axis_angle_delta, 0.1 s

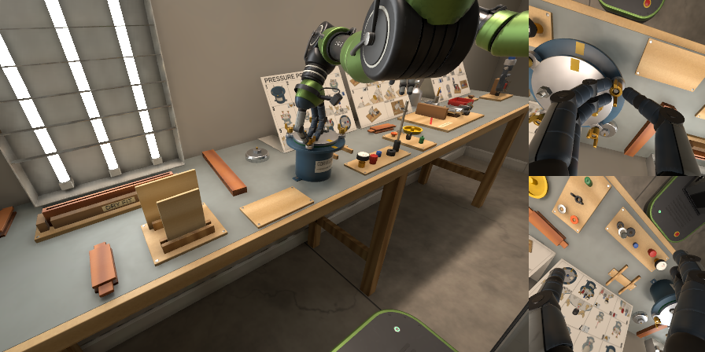R 463 -335 242, 0 0 -100, -74 67 0, 126, tips 0 -80 142, 12 79 144, -12 79 144. L 454 66 161, 2 -7 -100, -18 98 -7, 13, tips 0 16 145, 12 -15 146, -12 -14 146. Base. Camera -44 535 428, 73 -46 -50, -55 -83 -4

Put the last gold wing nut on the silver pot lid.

right position: 0.0 0.0 0.0; thumb: 0.0 -0.1 0.0; index: 0.0 0.0 0.0; middle: 0.0 0.0 0.0
left position: -0.3 -0.1 3.0; rotation: -0.29 -0.53 -0.80 6.4; gripper: 1.5; thumb: 0.0 0.0 0.0; index: 0.0 0.0 0.0; middle: 0.0 -0.2 0.0
base: 0.0 0.0 0.0
